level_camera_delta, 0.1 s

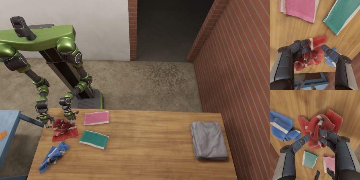R -788 1361 328, 4 97 -25, -6 25 97, 27, tips 0 -23 145, 12 21 147, -12 21 146. L -586 1366 363, 4 97 -25, 25 -26 -93, 35, tips 0 26 146, 12 -25 147, -12 -25 147. Base. Camera 2293, 0 89 46, 100 0 0

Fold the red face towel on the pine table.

R497514457507497501501t500500500i500500500m500500500 L498517465508498501501t500500500i500500500m500500500 B500500500
